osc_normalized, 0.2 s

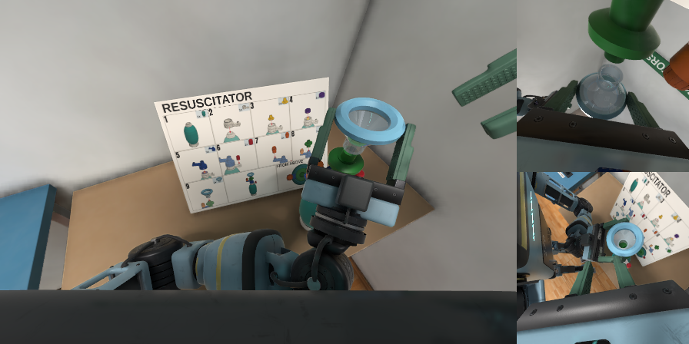R 350 -209 434, 3 59 -80, 100 -4 1, 37. L 404 -146 363, 79 -29 54, 35 94 -1, 88. Base. Camera 194 0 542, 59 0 -81, 0 -100 0

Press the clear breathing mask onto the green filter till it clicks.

[0.000, 0.000, 0.000, 0.000, 0.000, 0.000, 0.32, 0.047, -0.024, -0.076, 0.000, 0.000, 0.000, -0.43, 0.000, 0.000, 0.000]
